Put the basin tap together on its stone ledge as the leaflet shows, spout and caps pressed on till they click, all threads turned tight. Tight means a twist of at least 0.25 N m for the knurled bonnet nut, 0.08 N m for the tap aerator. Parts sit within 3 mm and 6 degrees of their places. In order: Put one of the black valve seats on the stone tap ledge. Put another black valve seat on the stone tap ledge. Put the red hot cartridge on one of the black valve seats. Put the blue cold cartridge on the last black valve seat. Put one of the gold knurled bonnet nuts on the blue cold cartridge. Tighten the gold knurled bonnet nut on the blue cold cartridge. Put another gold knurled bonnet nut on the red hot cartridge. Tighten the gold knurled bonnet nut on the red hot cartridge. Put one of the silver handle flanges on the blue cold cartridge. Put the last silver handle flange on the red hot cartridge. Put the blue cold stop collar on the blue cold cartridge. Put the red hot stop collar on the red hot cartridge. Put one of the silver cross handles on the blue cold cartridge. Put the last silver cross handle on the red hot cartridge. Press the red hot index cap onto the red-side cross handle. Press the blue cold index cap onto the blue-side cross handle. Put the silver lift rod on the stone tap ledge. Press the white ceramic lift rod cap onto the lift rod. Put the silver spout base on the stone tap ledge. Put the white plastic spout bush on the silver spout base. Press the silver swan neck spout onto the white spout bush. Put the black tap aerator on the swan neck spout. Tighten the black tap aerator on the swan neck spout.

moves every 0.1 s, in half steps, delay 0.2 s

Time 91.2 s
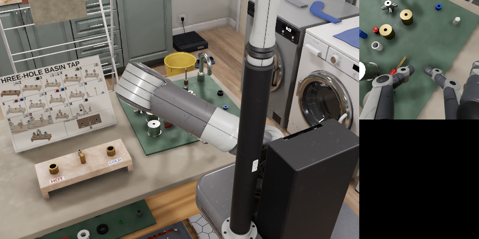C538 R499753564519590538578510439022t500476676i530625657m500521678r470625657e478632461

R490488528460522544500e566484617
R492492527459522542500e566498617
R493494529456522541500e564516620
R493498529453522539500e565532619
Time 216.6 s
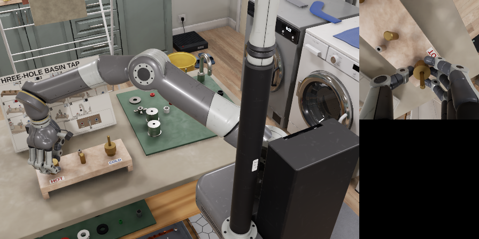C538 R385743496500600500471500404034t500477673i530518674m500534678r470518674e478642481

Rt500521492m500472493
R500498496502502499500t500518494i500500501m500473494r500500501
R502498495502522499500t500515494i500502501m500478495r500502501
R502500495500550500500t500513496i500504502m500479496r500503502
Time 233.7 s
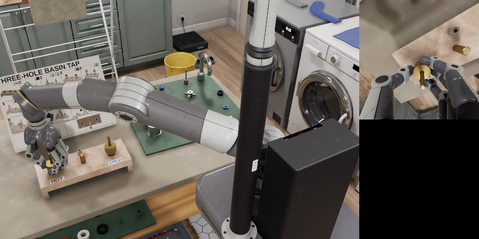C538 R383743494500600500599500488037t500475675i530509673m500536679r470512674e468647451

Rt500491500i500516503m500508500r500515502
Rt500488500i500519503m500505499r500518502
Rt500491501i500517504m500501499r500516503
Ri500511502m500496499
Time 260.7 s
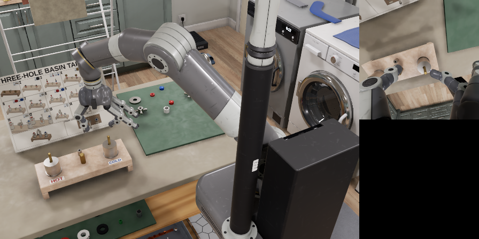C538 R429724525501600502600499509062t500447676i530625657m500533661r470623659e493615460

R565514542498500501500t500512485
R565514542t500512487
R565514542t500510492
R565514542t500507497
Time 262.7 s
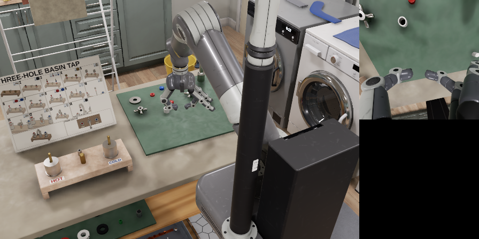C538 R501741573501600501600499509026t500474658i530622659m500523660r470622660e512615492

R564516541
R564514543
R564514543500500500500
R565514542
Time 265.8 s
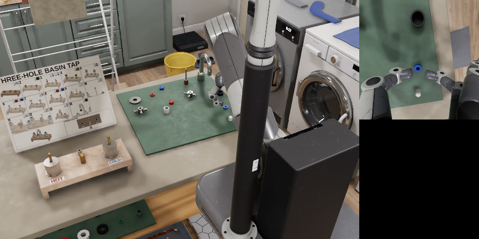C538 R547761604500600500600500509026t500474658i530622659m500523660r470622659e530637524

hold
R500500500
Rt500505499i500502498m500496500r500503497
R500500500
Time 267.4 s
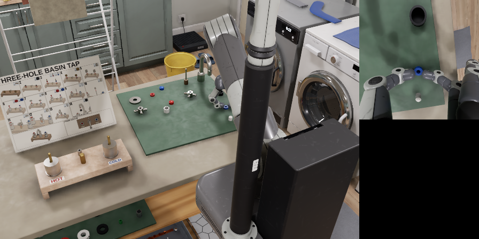C538 R547763604500600500600500509014t500479658i530613667m500516660r470613667e530638524

Ri500499501r500494504
R500498500r500493504
R500486500
R496470497
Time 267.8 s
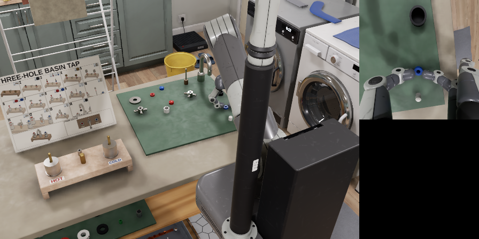C538 R547763604500600500600500509014t500479659i530608671m500516660r470605672e530638524

R481452485t500512493r500497501
R462442470
R441450457r500497501
R425464445r500496502
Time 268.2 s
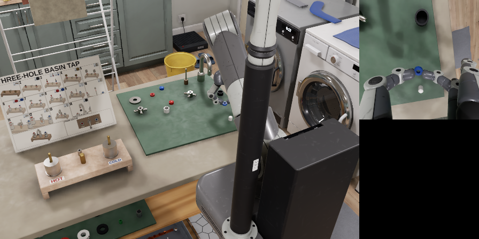C538 R543754600500600500600500509014t500479659i530608670m500516660r470599674e528631519

R420472438
R418474439
R418476439
R418476439
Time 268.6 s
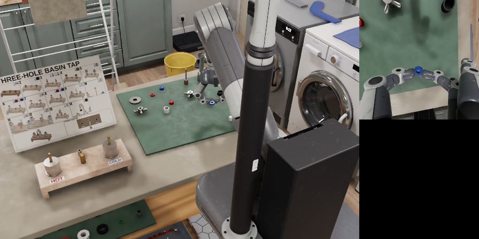C538 R526746587500600501600500509014t500479659i530608670m500516660r470596676e520621506

R417476438
R419476437
R418476439
R419476441
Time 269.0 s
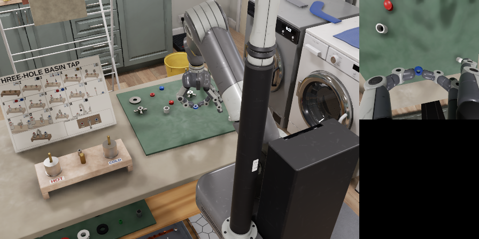C538 R508741573500600501600500509014t500479659i530608670m500516660r470595676e515614493

R418476439
R420476438
R417476438
R417478438
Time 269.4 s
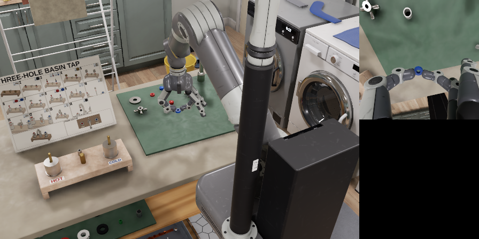C538 R490736560500600501600500509014t500479659i530608670m500516660r470595676e511610481

R418478439
R420476438
R420476438
R418476439
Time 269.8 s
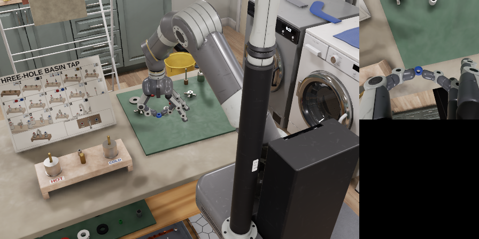C538 R472731546500600500600500509014t500479659i530608670m500516660r470595676e508607471

R418476439
R418476439
R418476439
R420478438
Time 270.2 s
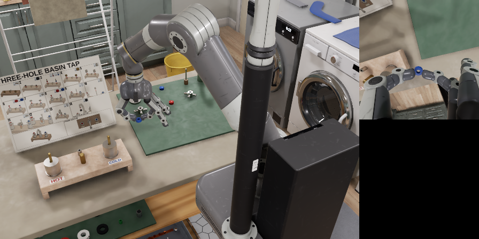C538 R454725532500600500600500509014t500479659i530608670m500516660r470595676e506607463

R421482440
R428490445
R448504462
R470512477
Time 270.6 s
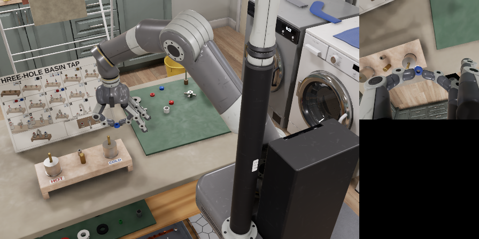C538 R437721518500600500600500509014t500479659i530608670m500516660r470595676e501609457

R486510491
hold
hold
hold
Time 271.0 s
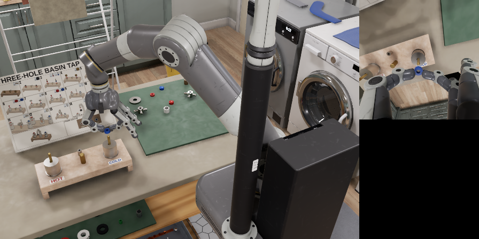C538 R433723515500600500600500509014t500479659i530608670m500516660r470595676e499610456

hold
hold
hold
R500510504501500502500
R500520509
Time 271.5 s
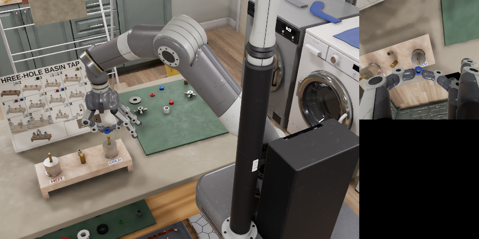C538 R433723515500600500600500509014t500479659i530608670m500516660r470595676e499610456

R502522508501500502500
R500522504e490508498
R501522502e487510498
R500526500
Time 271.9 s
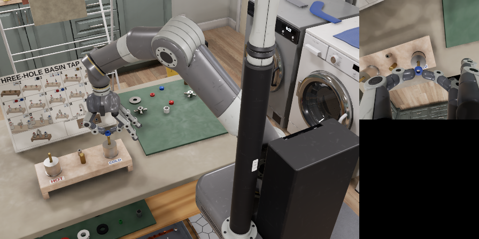C538 R433728517499600500600501509014t500479659i530608670m500516660r470595676e497612457

R500534500
R500542500
R500536500
R502524499m500483491r500499500
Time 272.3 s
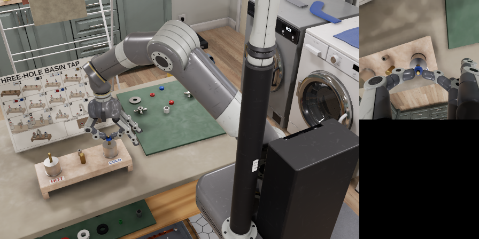C538 R432735517499600500600501509014t500479659i530608670m500516660r470595676e494614458

hold
R501502502
R500500500
R500500500
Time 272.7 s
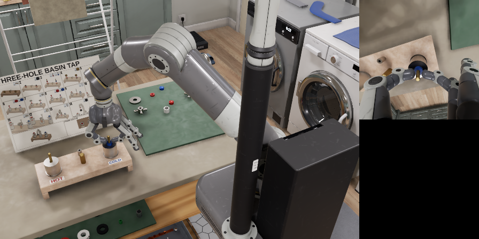C538 R433738517499600501600501509014t500479659i530608670m500516660r470594677e492615458

hold
hold
Rt500506497m500491496
Rt500500499m500499500
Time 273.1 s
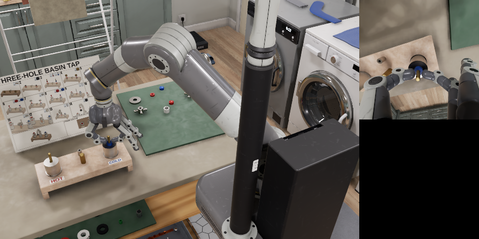C538 R433738517499600501600501509014t500479658i530608670m500516660r470594676e492615458

Rt500498500m500501500
Rt500497500m500503500
Rt500495500m500505500
Rt500497500i500507495m500505500r500514493
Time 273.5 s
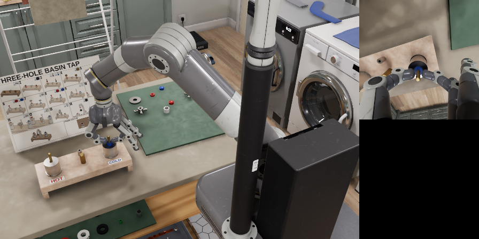C538 R433738517499600501600501509016t500478658i530608670m500517660r470594676e492615458

Rt500499500i500512491r500517491
Ri500512491r500517490
Rt500501500i500509492r500516489
Rr500514489
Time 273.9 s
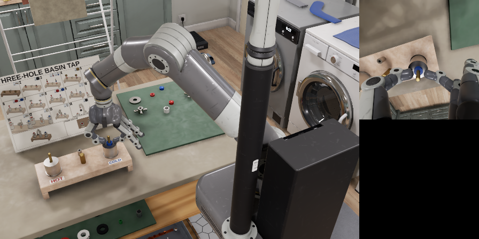C538 R433738517499600501600501509023t500475658i530618663m500522661r470609669e492615458

Ri500505496r500510492
Ri500503497
Rr500503498
R501492502i500505496
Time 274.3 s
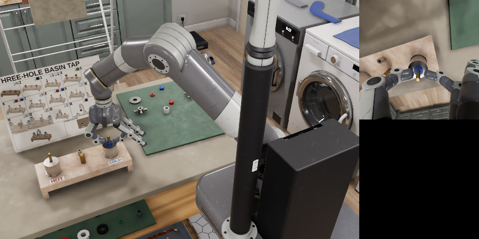C538 R432738517499600501600501509023t500476658i530620661m500522661r470623658e492615458

R502478504i500505496
R504462512t500498500m500502500
R508450528i500504496
R516460551504500498500
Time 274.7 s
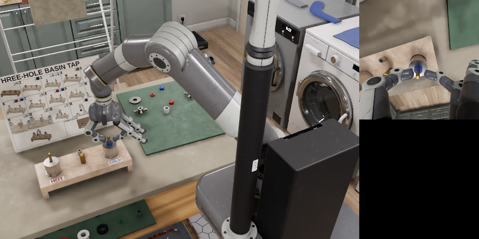C538 R433735517499600501600501509023t500476658i530621660m500522661r470625657e493615458

R522488576506500499500
R525510591506500499500
R526520597506500499500
R528522596506500499500
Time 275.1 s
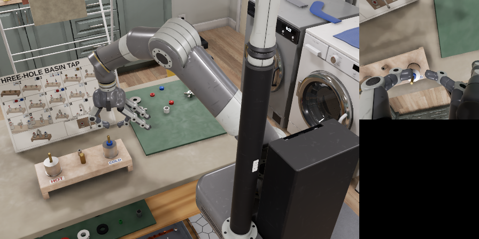C538 R437730533499600504600500509026t500474658i530624657m500524661r470625657e494615464

R528522596506500499500
R528522596509500500500
R528522596509500500500
R528520596509502500500
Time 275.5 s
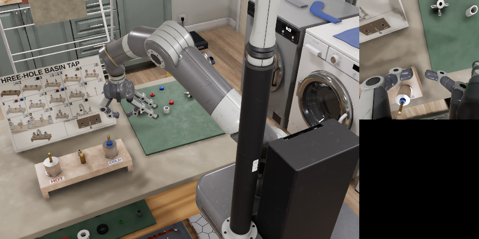C538 R443735555501600509600499509026t500474658i530624657m500524661r470625657e491622475

R528522596509502500500
R528522596509500500500
R527522594509500500500
R527522594509500500500
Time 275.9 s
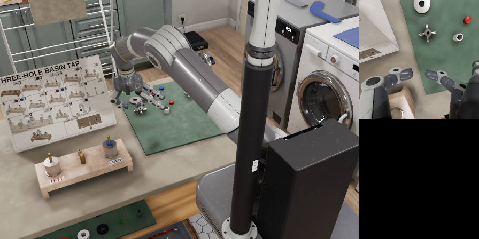C538 R449740577502599514600497508026t500474658i530624657m500524661r470625657e490630487

R526522595509500500500
R526522595507500501500
R527522594507500501500
R528522596509500500500
